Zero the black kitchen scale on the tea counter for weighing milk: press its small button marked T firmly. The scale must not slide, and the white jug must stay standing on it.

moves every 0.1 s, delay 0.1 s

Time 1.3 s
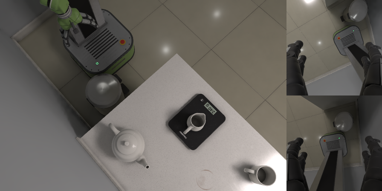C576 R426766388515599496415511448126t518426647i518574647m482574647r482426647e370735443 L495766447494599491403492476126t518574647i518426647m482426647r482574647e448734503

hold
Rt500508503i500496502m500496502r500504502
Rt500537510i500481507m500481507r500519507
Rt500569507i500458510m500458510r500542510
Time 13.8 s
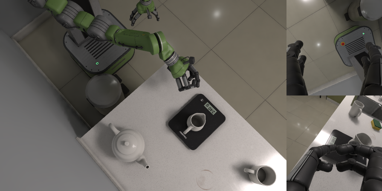C576 R549770329567553448458469415000t500500647i518511608m482511609r482489609e447772395 L495841447494599491403492476126t518574647i518426647m482426647r482574647e448809503

hold
hold
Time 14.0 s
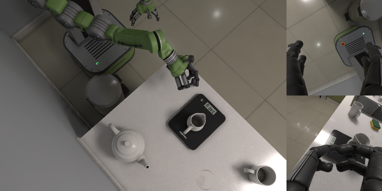C576 R549770329567553448458469415000t500500647i518511608m482511609r482489609e447772395 L495841447494599491403492476126t518574647i518426647m482426647r482574647e448809503

hold
Rt501496502i500501504m500501504r500499504
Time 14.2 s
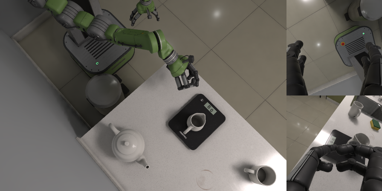C576 R549770329567553448458469415000t500500647i518511608m482511609r482489609e447772395 L495841447494599491403492476126t518574647i518426647m482426647r482574647e448809503

Rt505478506i500509521m500509521r500491521
Rt510455507i500533537m500533537r500467537
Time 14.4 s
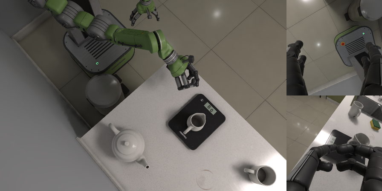C576 R549770329567553448458469415013t503487651i518516622m482516622r482484622e447772395 L495841447494599491403492476126t518574647i518426647m482426647r482574647e448809503

Rt514439500i500549533m500549533r500451533
Rt511450495i500552516m500551516r500449516
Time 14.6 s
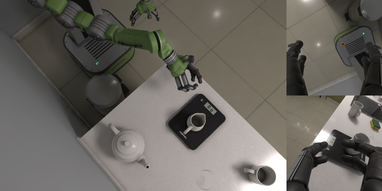C576 R549770329567553448458469415088t512446653i518550648m482550648r482450648e447772395 L495841447494599491403492476126t518574647i518426647m482426647r482574647e448809503

Rt506469492i500533502
Rt504487495m500515498r500485498
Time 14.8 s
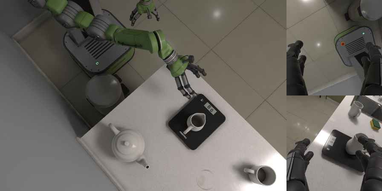C576 R549770329567553448458469415126t516428648i518571647m482571648r482429648e447772395 L495841447494599491403492476126t518574647i518426647m482426647r482574647e448809503

Ri500505499
hold
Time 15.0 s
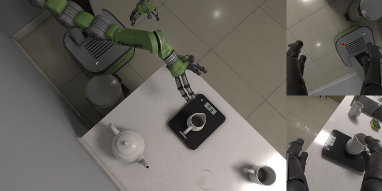C576 R549770329567553448458469415126t517426647i518573647m482573647r482427647e447772395 L495841447494599491403492476126t518574647i518426647m482426647r482574647e448809503

Rt501500500
Rm500501500r500499500
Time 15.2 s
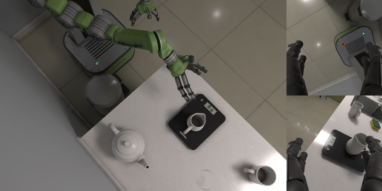C576 R549770329567553448458469415126t518426646i518574647m482573647r482427647e447772395 L495841447494599491403492476126t518574647i518426647m482426647r482574647e448809503

hold
hold
